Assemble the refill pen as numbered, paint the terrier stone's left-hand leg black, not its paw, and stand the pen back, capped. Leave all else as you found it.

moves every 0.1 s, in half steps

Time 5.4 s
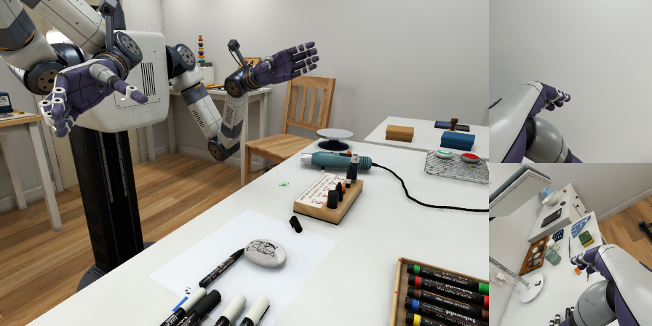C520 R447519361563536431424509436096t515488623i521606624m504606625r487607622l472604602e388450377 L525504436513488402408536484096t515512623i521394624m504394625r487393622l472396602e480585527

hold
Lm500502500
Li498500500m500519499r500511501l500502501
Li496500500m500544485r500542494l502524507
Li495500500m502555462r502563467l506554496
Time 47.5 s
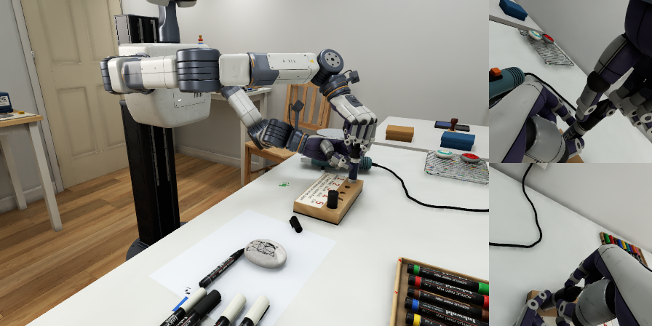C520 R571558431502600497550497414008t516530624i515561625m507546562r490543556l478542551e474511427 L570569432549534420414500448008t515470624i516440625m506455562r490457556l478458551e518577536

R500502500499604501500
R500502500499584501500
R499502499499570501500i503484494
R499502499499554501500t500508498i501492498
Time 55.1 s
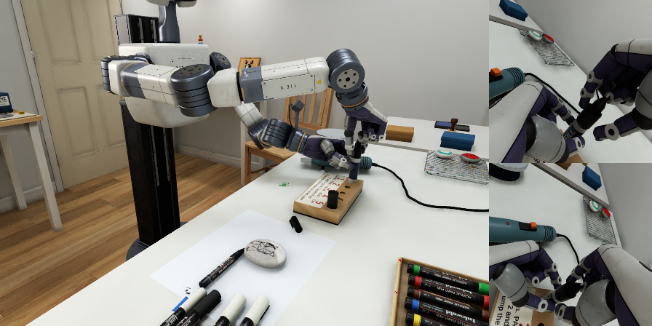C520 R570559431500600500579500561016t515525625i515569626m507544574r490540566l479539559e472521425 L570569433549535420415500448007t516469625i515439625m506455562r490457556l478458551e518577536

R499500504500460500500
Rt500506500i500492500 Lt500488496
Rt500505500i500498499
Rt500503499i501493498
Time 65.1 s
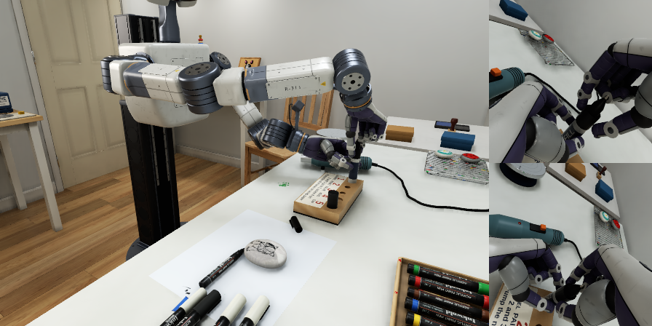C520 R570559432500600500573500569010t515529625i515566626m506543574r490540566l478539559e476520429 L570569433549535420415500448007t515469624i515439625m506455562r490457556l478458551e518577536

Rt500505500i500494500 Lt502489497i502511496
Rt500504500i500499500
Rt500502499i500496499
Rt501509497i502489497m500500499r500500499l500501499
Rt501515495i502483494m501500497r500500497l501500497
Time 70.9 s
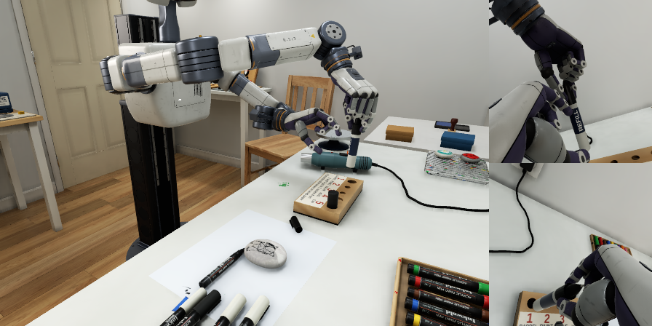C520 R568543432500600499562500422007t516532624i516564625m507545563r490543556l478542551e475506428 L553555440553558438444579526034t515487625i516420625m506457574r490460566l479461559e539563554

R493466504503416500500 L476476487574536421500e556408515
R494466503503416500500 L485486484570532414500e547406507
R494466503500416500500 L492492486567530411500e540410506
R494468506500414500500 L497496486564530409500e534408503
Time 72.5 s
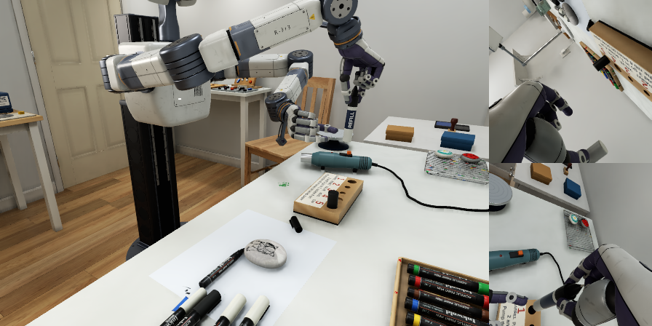C520 R566527434500600500588500547007t516532624i516564625m507545563r490543556l478542551e469506422 L552549434583506445555492583034t515487625i516420625m506457574r490460566l479461559e553514552

L497498500
hold
hold
hold
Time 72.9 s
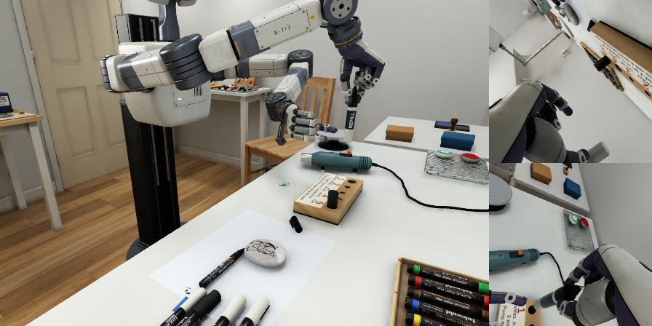C520 R566527434500600500588500547007t515531624i517563625m507545563r490543556l478542551e469506422 L551549434583506445555492583034t515487625i516420625m506457574r490460566l479461559e553513552

Li499500500
Lt506497501i500495500m500500502
Lt532480497i501479498m499499517r500501508l500500502
Rt502517494 Lt551457484i505459489m497467547r498488538l499499517
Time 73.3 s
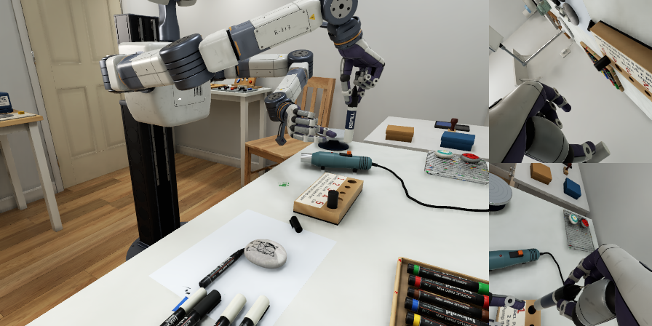C520 R566527434500600500588500547007t515531624i517563625m507545563r490543556l478542551e469506422 L551549434583506445555492583032t526482625i515412625m506457579r490461568l479461560e553513552

Lt546438466i508450478m497414541r493443553l491474542
Lt515432455i508464480m499396507r493400523l483431533
Lt488448463i507482487m501425480r495410493l480419504
Lt486475482i504491491m501477486r499460485l489451490
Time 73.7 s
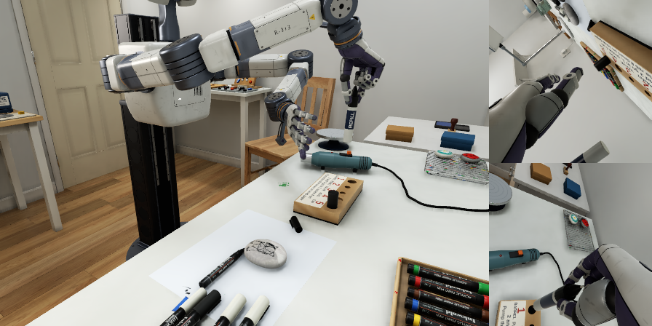C520 R566527434500600500588500547007t515532624i517563625m507545563r490543556l478542551e469506422 L551549434583506445555492583032t568406580i525362603m504355610r483369610l462399601e553513552

Li502498498m501497498r500492493
Lt500500501i499517509m500512508r500503501l501499499
Lt503503502i497543513m500534512r502520509l502508504
Lt503504504i497552503m500553506r503544509l505527507
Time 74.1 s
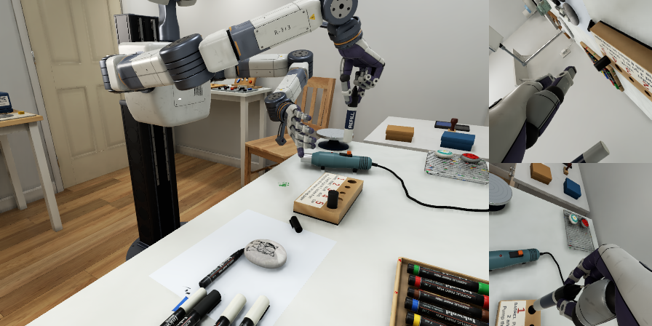C520 R566527434500600500588500547007t515532624i517563625m507545563r490543556l478542551e469506422 L551549434583506445555492583011t561400576i525381612m504367616r483368608l461386593e553513552

Lt502504503i498539493m500545498r503547501l506539502
Lt502502501m500528491r502534493l505533496
Lt501502501i500506497l503518495
Lr500507496
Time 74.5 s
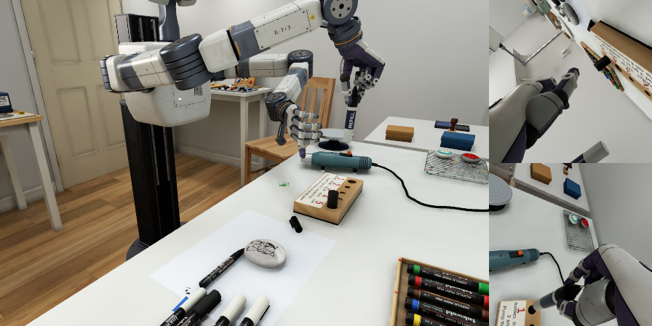C520 R566527434500600500588500547007t515532624i517563625m507545563r490543556l478542551e469506422 L551549434583506445555492583000t564404579i523419605m504416611r487419607l467429594e553513552

Rt503516495i501483494 Ll501504497
L517500489499500501500
L544502473497500506500e497502491
L568502467499500507500e499508496
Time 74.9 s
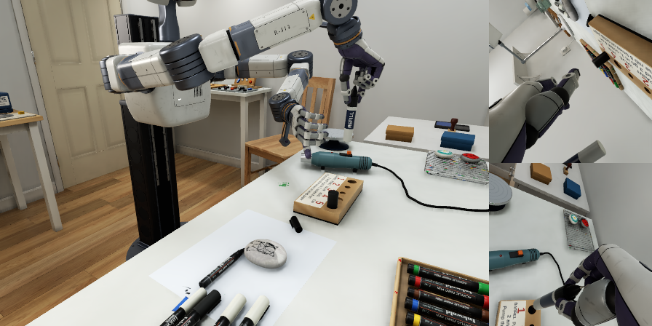C520 R565527434500600500588500547007t517531624i515563625m507545563r490543556l478542551e469506422 L556549431583507445555494583000t564405580i523420605m504416611r487421606l468432591e553514552

R500500500 L579504472e500508500
L576502484e503514506
L572504493e503514509
Rt500517495 L561502496e503514509
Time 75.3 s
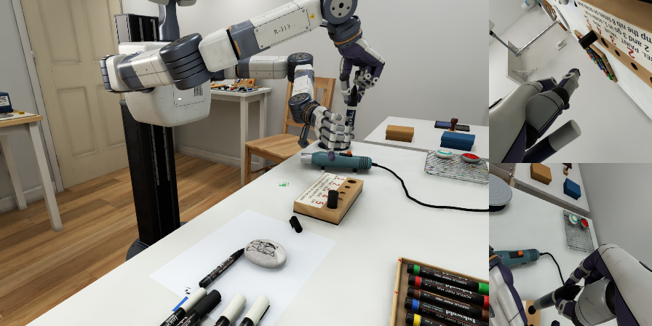C520 R565527435500600500588500547007t517531624i515563625m507545563r490543556l478542551e469506422 L570550428583508445555494583000t564405580i523420605m504416611r487421606l468432591e553516552

L550504496i500503499m500504499r500504499l500503499e503512506
Re501502501 L540502495i500513493m501514492r501514492l502511493e500510500
Re500502500 L534502495m501514492e500510500
L524500496i499512492m500513491r501512491l501509492e500506500
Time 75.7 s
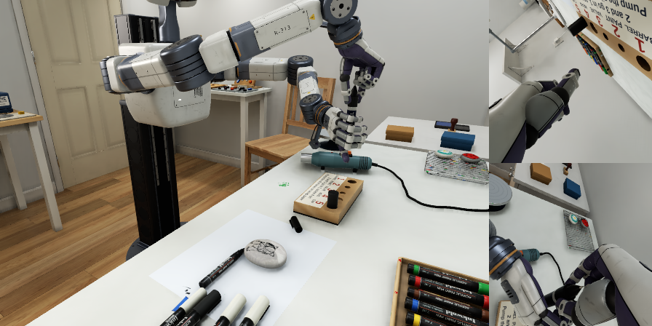C520 R565527434500600500588500547007t517531624i515563625m507545563r490543556l478542551e470507422 L578550427583508445555494583000t564405580i523432598m505430603r487434598l470442584e553518552

Li499510491m500511490r501510490l500507492
Rt499517494 Li500509490m500510489r500509490l500507491
Li500507490m500508489r500508489l501506491
Li500506490m500507489r500506489l501504491
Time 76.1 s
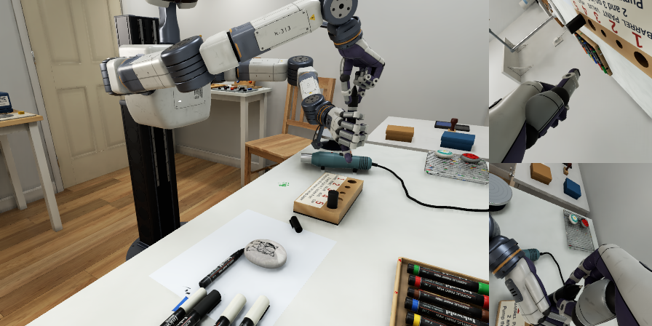C520 R565527434500600500588500547007t515531624i515563625m507545563r490543556l478542551e470507423 L579550427583508445556494583000t564405580i522443586m505442589r488446585l471450573e553518552

L500500500i500506490m500507488r500506489l501504491
Li500506489m500507488r500506488l500500501
Li500505489m500506488r500506488
Li500502495m500502495r500503495l499500500
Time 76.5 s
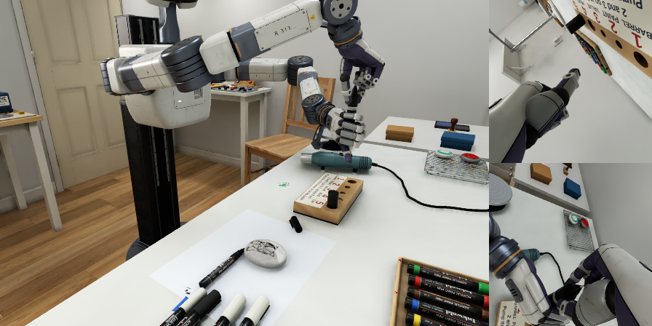C520 R565527434500600500588500547007t515531624i515563625m507545563r490543556l478542551e470507423 L579551427583508445556494583000t564405580i522450572m505450574r488453570l471451572e553518552

Li500500499m500499500r500499500l500500499
Li500500499m500500499r500500499
Lm500500498r500500499l500500499
Li500500498r500500498
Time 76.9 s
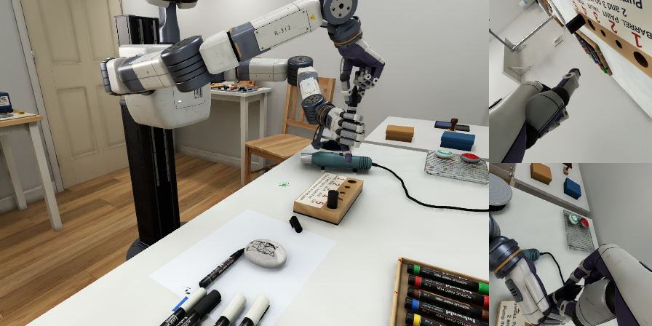C520 R565527434499600500588500547007t515531624i515563625m507545563r490543556l478542551e470507423 L579550427583508445555494583000t564405580i522450572m505450573r488453570l471452570e553519552

Li500500497m500500497r500500498l500501498
hold
Li500500497m500500497r500500497
Lm500500497
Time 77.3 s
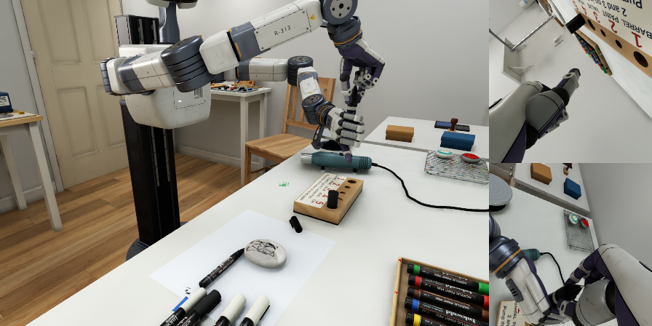C520 R565527434499600500588500547007t515531624i515563625m507545563r490543556l478542551e470507423 L579551427583508445555494583000t564405580i522450570m505450570r488453568l471453568e553519552

Lr500500498l500500499
Li500500498m500500497r500500498
hold
Li500500498r500500498
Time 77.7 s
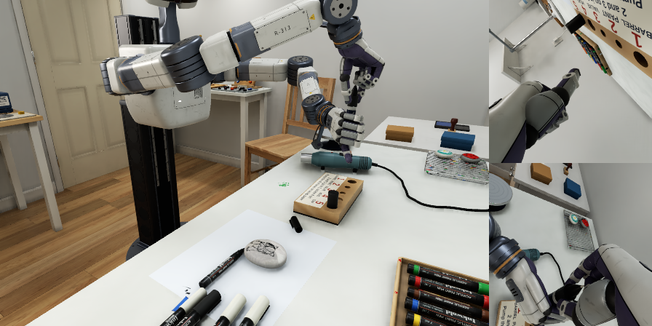C520 R565527434499600500588500547007t515531624i515563625m507545563r490543556l478542551e470507423 L579551427583508445555494583000t564405580i522451569m505451569r488454568l471453568e553518552

Lm500500497l500500499
Li500500498r500500498
R500500500499506499500t501515495i503484495
R500500500499534499500t501514496i502486495 Lm500500498r500500499
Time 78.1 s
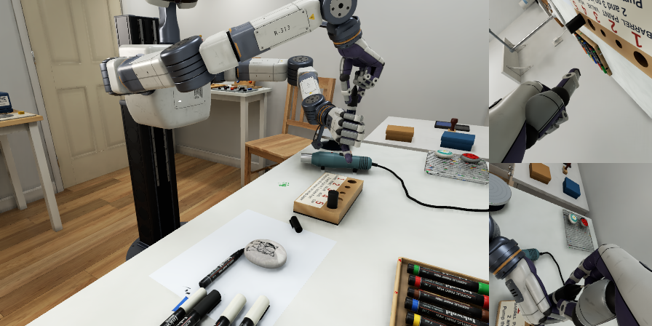C520 R565527435500600500589500545007t515531624i516563625m507545563r490543556l478542551e470507422 L579551427583508445556494583000t564405580i522451569m505451569r488454567l471453567e553518552

R500500500499562499500t501513496i502487496 Ll500500499
R500500500499580499500
R500500500496586499500t501512496 Li501500497m500500497r500500498
R501500501496586499500e493468501 Li500500498m500500498r500500499
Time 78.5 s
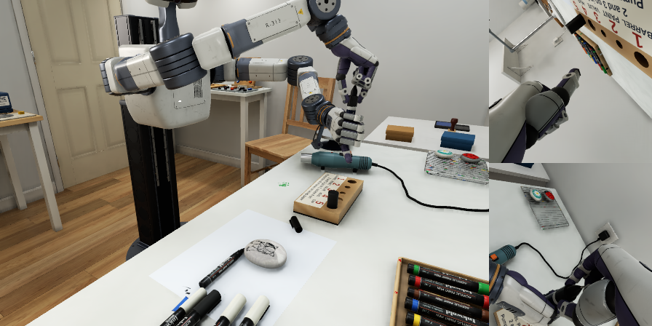C520 R565527434500600498600500497008t514530624i515562625m507545563r490543556l478542551e465506418 L579550427583508445556494583000t564405580i523452568m505451569r488454567l471453567e553518552

R501502501496586499500t502514496 Lr500500498
R500500500499586499500t503512497i501491497 Li500500498m500500498l500500499
R500500500499586499500t504508499i501495499
R501500501497586500500t506508499r500500501 Li500500497m500500496r500500497
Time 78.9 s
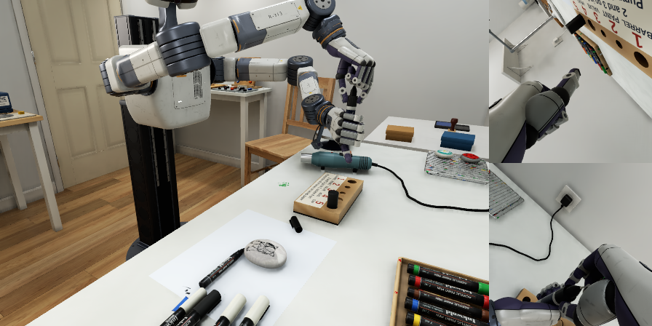C520 R565527434499600497584499445008t511530624i516562625m507545563r490543556l478542551e467500422 L579550427583508445555494583000t564405580i522452568m505452569r488455567l471453567e553518552

R501500501497586500500t507510498i501493498e542472557 Ll500501498
R503502503497586500500t506511497 Li500500497
R503500503496586499500t505509498r500500499 Lm500500498
R503502503497586500500t505509498 Lr500500498
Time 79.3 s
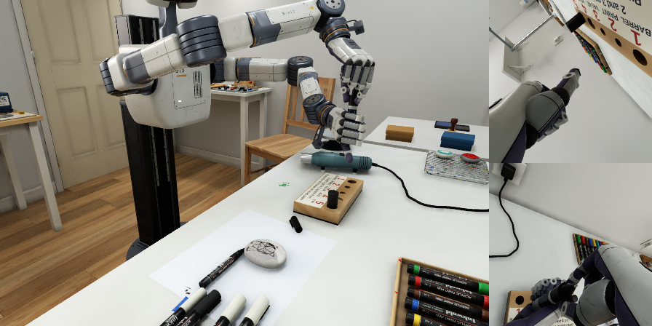C520 R565527434497600496543497410005t512532624i516559624m507545563r490543556l478542551e476496433 L579550427583509445556495583000t564405580i522453567m505452568r488456566l471454566e553519552

R503502503497580500500t506510497i500494498 Li500500497m500499496r500500497l500500498
R501502504497552500500t508511497
Rt509509498i500497499 Li500500497r500499496
R501502501500504500500t505508499i501495499 Li500500497m500500496r500499496l500500498
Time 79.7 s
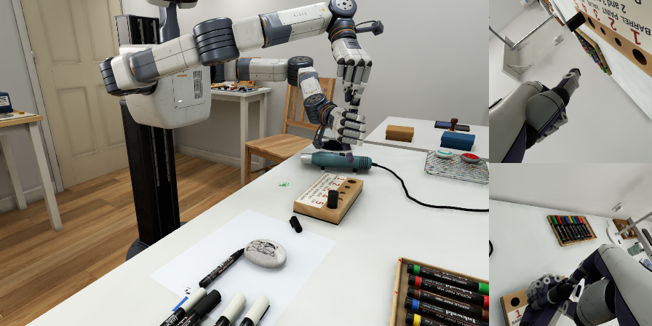C520 R565527435496600495514495401002t511534623i516557624m507545563r490543556l478542551e483496445 L580550428583509445556495583000t565405580i522453566m505453567r488457565l471454566e553519552

R503502500
Rt505507499 Li501500497r499499496
Rt505505499i500497499 Li501500496m500499496l500500498
Rt506503500i500499500m500500501r500500501l500499501 Lr500499496
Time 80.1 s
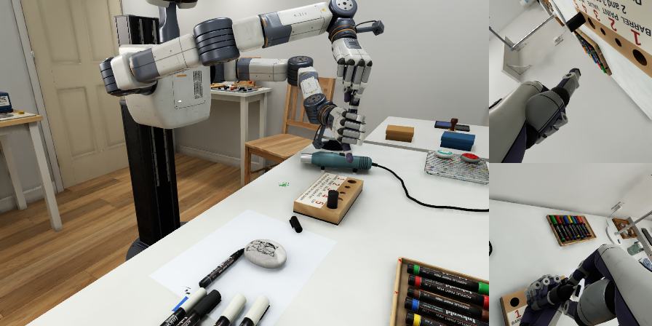C520 R565527434496600495513495401002t509534623i516557624m507545563r490543556l478542551e483496446 L580551427583509445556495583000t565405580i523454565m505453567r488458564l472455565e553519552

Rt506497500i499505501m500498504r500499502l500500503 Lm500499496
Rt506492501i499511501m500498507r500498506l501498506 Lr500499496l500500498
Rt506491501i499512501m500499506l500499504 Li500500496m500499496
Rt506493500
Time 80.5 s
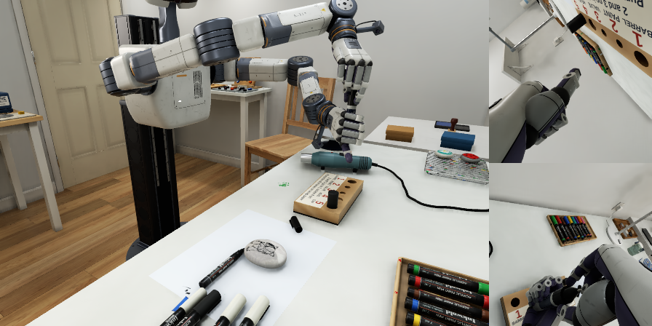C520 R565527434496600495513495401014t512525624i515567625m507543569r490541561l478540556e483496446 L579550427583509445556495583000t565405580i523455564m505454566r488458563l472456564e553519552

Rt505496500m499500502r500500502l500500502 Lm500499496r500499496l500500498
Rm499500502r500500502 Lr500499497
Rt500501500m500500502r500500502 Lm500499497
Rm500500502r500500502l500500501 Lr500499497l500500499
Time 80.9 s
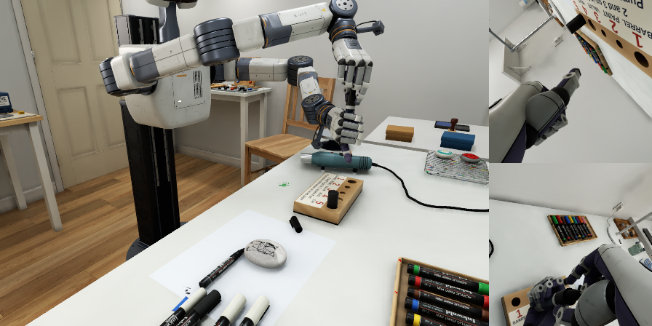C520 R565527435496600495514496401020t517522624i515570626m506543572r490541564l478540558e483496446 L579550427583508445556494583000t565405580i523456564m505454566r488459562l472456564e553518552

Rm500500502r500500502 Li500499497
R500500500503474500500t499501500m500501502r500500502
R501500499503432500500l501499501e454496419
R499500496504398501500 Li500499497
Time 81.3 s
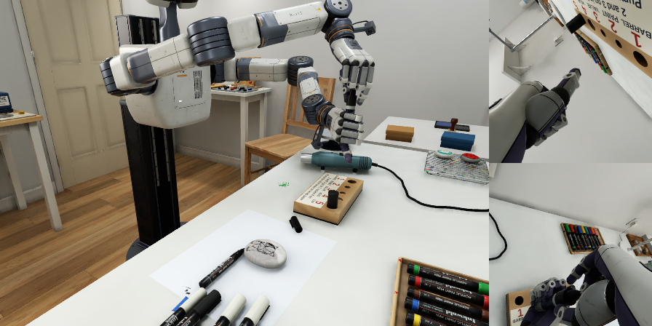C520 R566527435497600495538497408019t515523624i515570626m506543574r490540566l478540559e480496440 L579551427583508445555494583000t565405580i523456563m505455566r488459562l472457564e553519552

R496500496504384501500
R496500499506380500500 Li500499499m500499499r500499499
R500500500506378500500e443530425
R501498499506378500500
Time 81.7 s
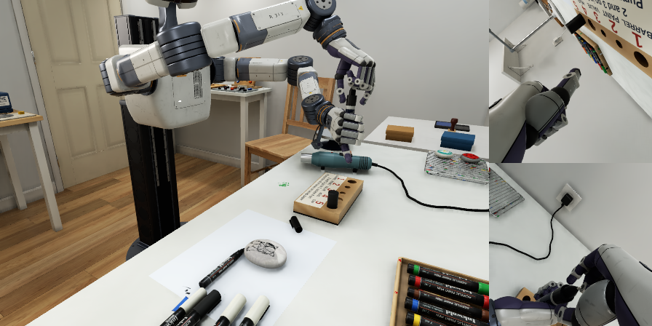C520 R565527434498600497591500460018t515523624i515570626m506543574r490540566l479539559e468500422 L579550427583508445555494583000t565405580i523456564m505455566r488459563l472457564e553518552

R501498499506380500500 Li500499496m500499496r499499496
R500498497506380500500
R501500499506382500500
R501500499504404499500t500505500i500494500
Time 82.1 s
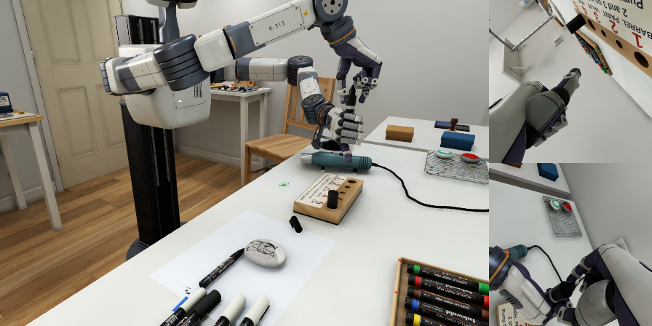C520 R565527434499600499594501533018t515524624i515570626m506543574r490540566l479539559e467506420 L579550427583508445555494583000t565405580i522456563m505455565r488460561l472457564e553519552

R501502501503444497500 Li500499497
Rt500505500i500494500
Rt500504500i500494500
Rt500504500i501494500
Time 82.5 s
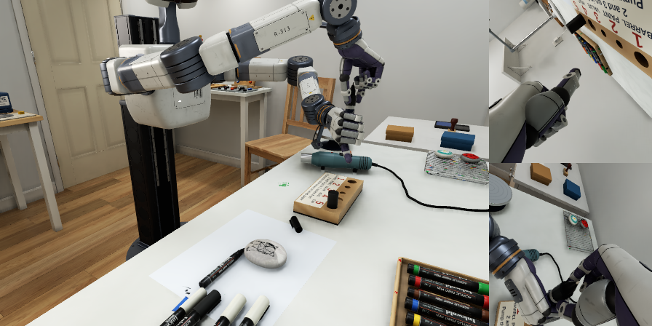C520 R565527434500600500588499547008t515530624i515563626m506544574r490540566l479539559e470508422 L578550427583508445555494583000t565405580i522457563m505455565r488460561l472457564e553519552

Rt500504500i500498500
Rt500501500i501496499 Li500499499m500499499r500499499
Rt500506498i501491497m500500499r500500499l500500499
Rt501512496i502485495m500500497r500500497l500500497 Li500499497m500499496r500499497
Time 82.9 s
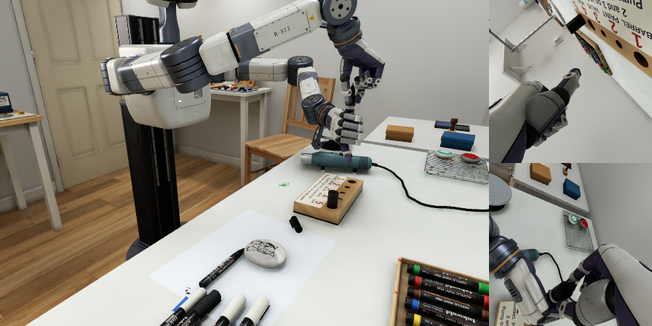C520 R566527434500600500588500547006t515531624i515561626m506544574r490540566l479539559e470508422 L578550427583508445555494583000t565405580i522457564m505455566r488460562l472457564e553519552

Rt501515495i503483494l501500497 Li500499499m500499499r500499499
Rm500500497r500500497 Lm500499498
Rm500500497r500500497l501501498 Lm500499499
Rm500500497l500500498 Li500499496m500498496r500499496
Rm500500497r500500497l500500498
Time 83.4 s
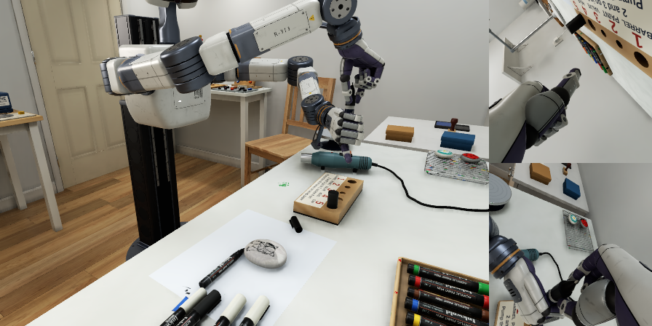C520 R566527434500600500588500547004t515533624i516560625m507544569r490540561l479540555e470508422 L578550427583508445555494583000t565405580i522457564m505455566r488460562l472457564e553519552

R500500500500516500500t501507498i501492497m500500499r500500499
R500500500499544501500t501500500i499500500m500500502r500500501l500500501
R499500501497568500500t500499500i500501500m500500502e468484473 Lr500498497
R499498501497580500500t501500500
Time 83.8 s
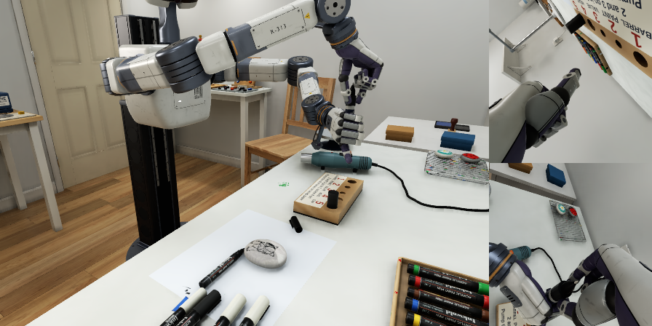C520 R566527434500600499597501526006t514531624i516562626m507544570r490540561l479539555e467507420 L579551427583508445555494583000t565405580i522457563m505456565r488461561l472457563e553519552

R499498501497582497500t501501500 Li500499499m500499499r500499499
R500500503499584499500i500499500
R501500504497584500500 Lm500499498
R501500504497584500500 Lm500499498
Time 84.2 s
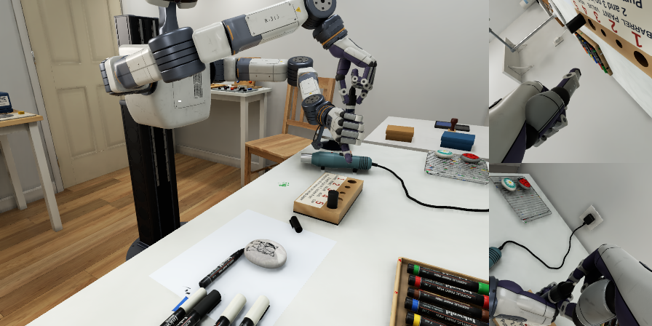C520 R565527434499600498596500474007t514531624i516561626m507544570r490540562l479540555e465502419 L579550427583508445556495583000t565405580i522457564m505456566r488461561l472457564e553519552

R501498504496584499500t502502500e531466540 Li501499495m500498495r500498495l499500498
R501500504496582499500t504503500
R503498503497584500500t505503499
R504500504497584500500t506503499 Lm500498495l500500498
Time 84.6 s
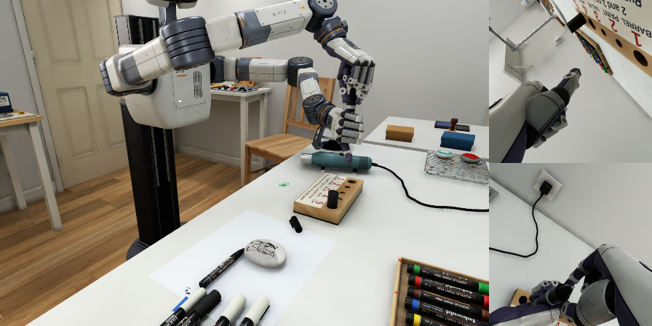C520 R565527434498600496570498428006t511531624i516561626m507544570r490540562l479540555e471497427 L579550428583508445556495583000t565405580i523457562m505456565r488461560l471458563e553519553

R504500504497584500500t507503499 Li500499496r499498496
R504500507497584500500t508504499
R503500506497566500500 Lm500498495
R503500506497538500500t510504500 Lr500498496l500500498
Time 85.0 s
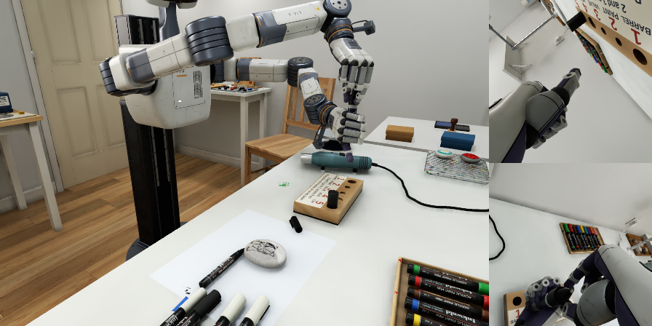C520 R565527434497600496526497403005t510533623i516561626m507544570r490540562l479540555e480496441 L580550428583509444556496583000t565405580i523458561m505456564r488462559l471459563e553520553

Rt511503500
Rt512502500 Li500499496
Rt513501500 Lr500498496l500499498
Rt513495500i499506500r500500501 Lt499499500
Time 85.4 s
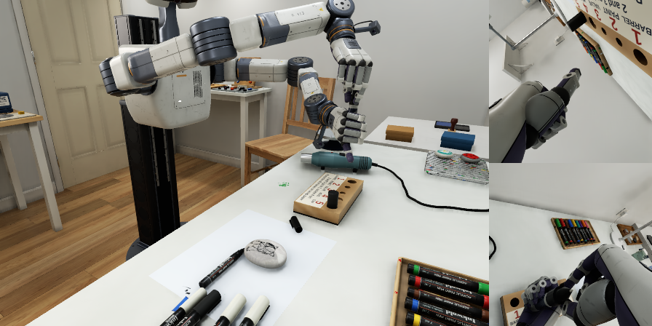C520 R565527434496600495520495402004t512533623i516561626m507544570r490540562l479540555e482496443 L580550428583510444556496583000t565405580i523458560m505457564r488462559l472459562e553519553

Rt513490501i499509500m500500502r500500502l500500502 Lm500498495
Rt513489501 Lr499497496
R504502507503500500500t514490501m500500502r500500502
Rt514491501m500500502r500500502l500500502 Ll500499498
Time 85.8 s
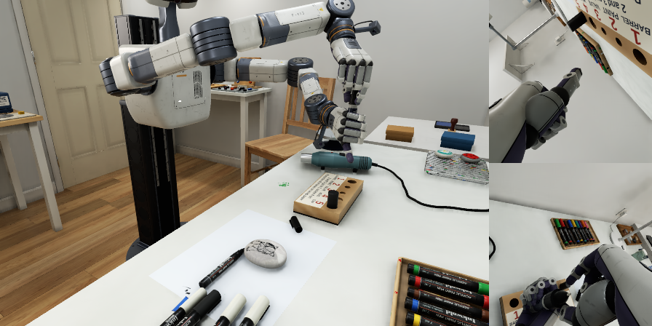C520 R565527434496600494519495402016t513526624i515570626m507544572r490540564l478539557e482496443 L580551428582509444556497583000t567406580i523458560m505457563r488463559l472459562e553520553

Rt514492501
Rm500500502r500500502
Rl501500501 Ll500499498
R500500500500494500500t494504500e494492494 Lr500498496
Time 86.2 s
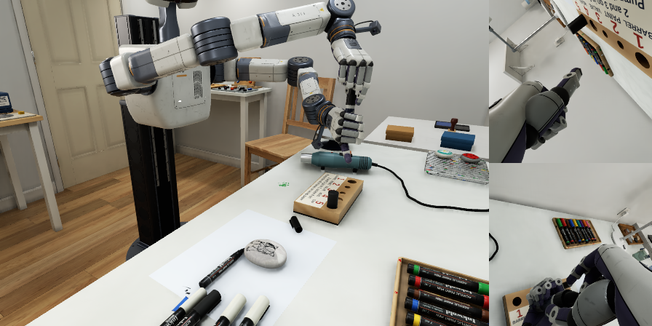C520 R565527435496600495520496402024t527518625i515570626m507544574r490540566l479539559e482496444 L579550427583508444556495583000t567406580i523458560m505457563r488462558l472459561e553519553

R501500499503458500500t489505500 Lm500498496r500498497
R500500497504420501500t490505500
R497500497504392501500 Lr500498497
R496500496504384501500t497503500e433520403 Li500499499m500499499r500499500l500499500
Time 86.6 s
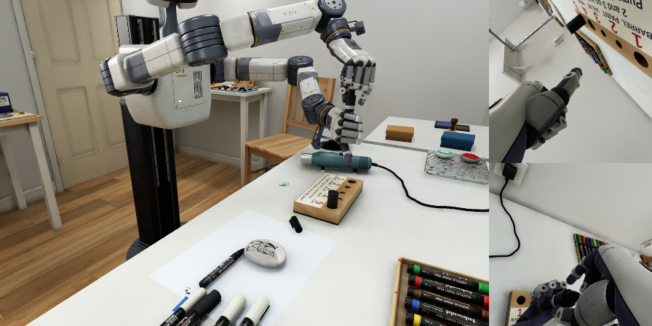C520 R566527435497600496549498413021t517521625i515570626m507544574r491540566l479539559e475496432 L579550427583508445556494583000t567406580i523458560m505458563r488462558l472459561e553518552

R499498499506382500500t497503499
R499498499506382500500t497503499 Lm500499498r500499499
R500500500506382500500t498503499 Li500499499m500499499r500499500
R500500497506382500500t500501500 Li500499496m500498495r500498495l499500497
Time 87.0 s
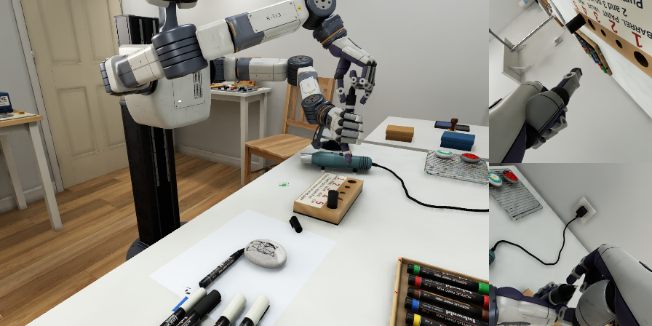C520 R565527434499600497598501478017t514525624i515570626m507544574r491540566l479539559e465502419 L579550427583508445555494583000t567406580i523458561m505458564r488463559l472459562e553518552

R501500499506382500500t501499501
R501500499504390499500t501504501i500494500
R501500501503424497500t501505500e525504523 Li500498497
R500500500501464499500t501507500i500494500
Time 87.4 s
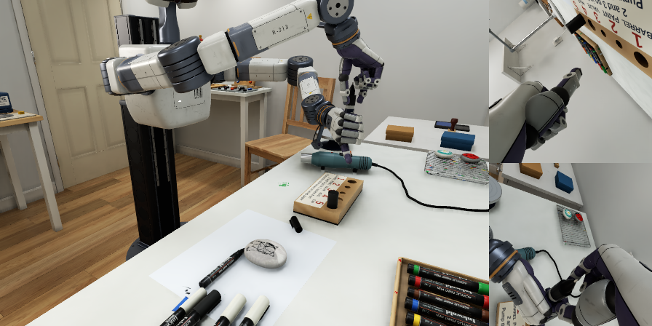C520 R566527434500600500590500544012t515527625i515566626m507544574r491540566l479539559e469507422 L579551427583508445555494583000t567406580i522459560m505458563r488463557l471460561e553518552

Rt500506500i500494500
R499500499i500494500
R500500500500500500500t500505500i500498500
Rt500506499i500499499 Li500499499m500499499r500499500l500499500
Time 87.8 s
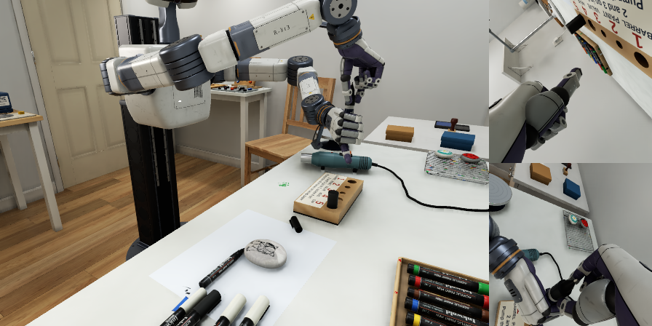C520 R566527434500600500588500547005t515533625i515562626m507544574r491540566l479539559e469506422 L578550427583508445555494583000t567406580i522459560m505458563r488463557l471460561e553519552

Rt500504498i501493498 Lr500499499l500499499
Rt501507497i502488497m500500498r500500498l500500498 Li500499499r500499500l500499500
Rt501511496i502484495m500500497r500500497 Li500498496m500498495r500497496l500500498
Rm500500497l500500497 Li500499499m500499499r500499500l500499500
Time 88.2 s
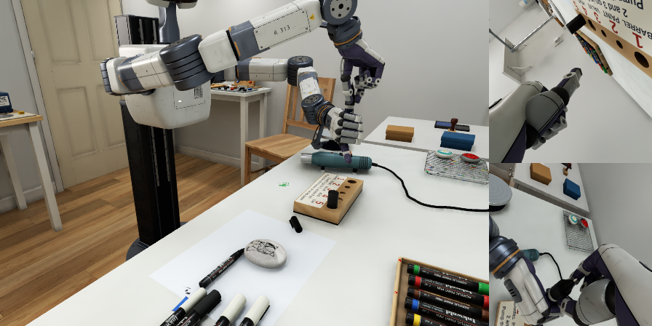C520 R566527434500600500588500547003t515534624i515560626m507544573r491540565l479539558e469506422 L578550427583508445555494583000t567406580i522459561m505458564r488463558l471460562e553519552

Rt502513496i503485495m500500497r500500497 Lm500499499
Rt502514496i503485495m500500497r500500497l501500498 Li500499499m500499498r500499499l500499499
Rt502514495i503484494m500500497l501501498 Lm500499498r500499499l500499499
R499500501500504500500t501510497i501489496l500500498 Li500498495m500497494r499497495l500500497
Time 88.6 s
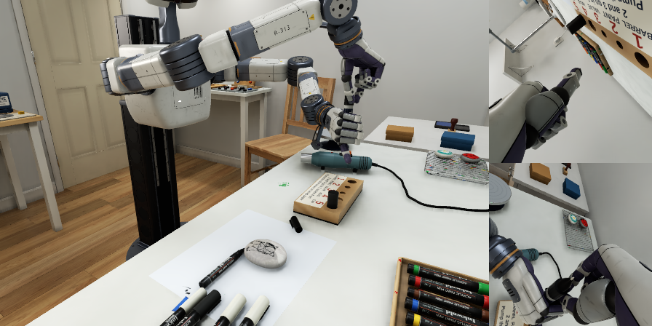C520 R566527434500600500588500547000t514541622i517556625m507544569r491540561l479540555e469506422 L578550427583507445556494583000t566406580i522459561m505458564r489463559l472460562e553519552

R499500501499530501500t502499500i500499499m500500501r500500501l500500501 Lr499497494
R497500503497562500500t501493502i499505501m500500502
R499498504497582500500t501492501i499506501
R499500504497588497500t502494501 Lr500497496l500499498
